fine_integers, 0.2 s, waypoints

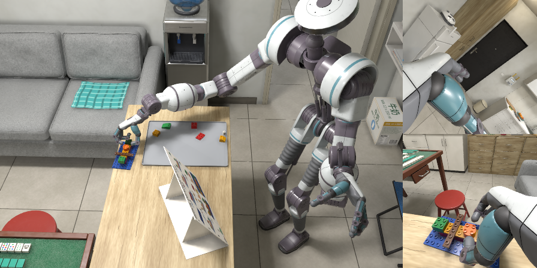R 803 -461 57, 32 41 -86, 79 -62 0, 22, tips 24 29 133, 25 88 135, 9 54 90. L 543 621 524, 96 21 -16, 22 -98 0, 119, tips 21 14 152, 30 -130 154, 6 -130 154. Base. Camera 1315 1076 1616, -39 -62 -68, -85 53 0
80336,-46139,5659,-25354,-12301,-7019,2201,2415,2857,13315,2505,8814,13498,883,5382,9026,54261,62087,52427,-22740,-2497,-19408,11900,2140,1356,15193,2994,-12962,15359,578,-13013,15447,0,0,0

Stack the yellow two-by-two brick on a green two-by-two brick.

76065,-47212,6323,-26167,-11604,-6732,2507,2415,2557,13315,2505,9014,13498,883,5431,9219,54185,62075,52408,-22743,-2501,-19404,11900,2136,1348,15195,2995,-12955,15362,578,-13005,15449,-13,2,-2
